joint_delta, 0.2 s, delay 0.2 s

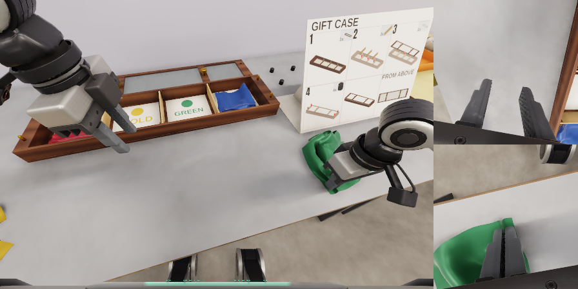R joints 92 79 -110 134 78 -77 41, 297 -288 15, 0 0 -100, -26 97 0, 2. L joints 111 61 -93 133 108 -84 -17, 317 168 172, 5 -17 -98, 100 1 5, 36. Torso joints 323. Base. Head 0 52. Camera 115 0 408, 61 0 -79, 0 -100 0

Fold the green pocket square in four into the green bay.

R538491543507563448473499 B500500500
